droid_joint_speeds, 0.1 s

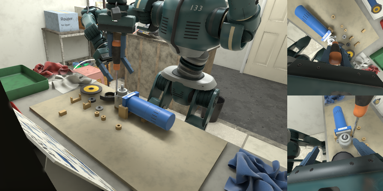R joints 66 68 -80 126 -69 46 -48, 347 -108 136, 0 77 -64, 100 1 0, 110. L joints 131 -2 -120 84 -43 70 97, 417 -60 246, 0 0 -100, 50 -86 0, 29. Torso joints 423. Base. Camera 875 406 438, -71 -52 -47, -62 78 7

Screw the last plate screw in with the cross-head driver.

[0.00, 0.00, 0.00, -0.01, 0.00, 0.00, 0.00, 0.00, -0.16, 0.07, 0.15, 0.03, -0.23, 0.06, -0.78, 1.00, 0.000, 0.000, 0.000, 0.00]
